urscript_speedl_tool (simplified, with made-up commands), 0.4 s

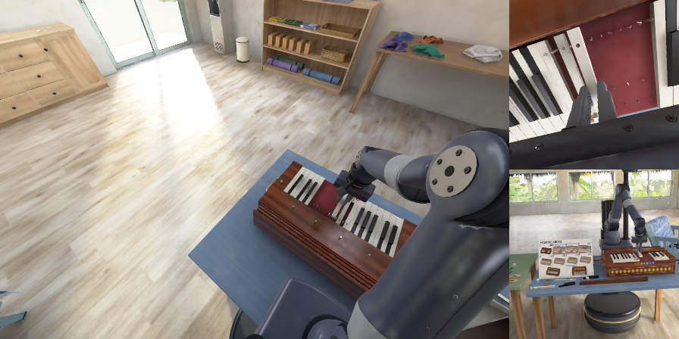R 328 605 342, 0 100 0, -79 0 62, 12. Base. Camera 775, 0 78 63, 100 0 0

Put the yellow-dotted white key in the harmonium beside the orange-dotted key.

speedl(in_tool([0.000, 0.001, 0.021, 0.00, 0.00, -0.02]), a=5)
rq_move(255)
set_base([0.000, 0.000, 0.000])
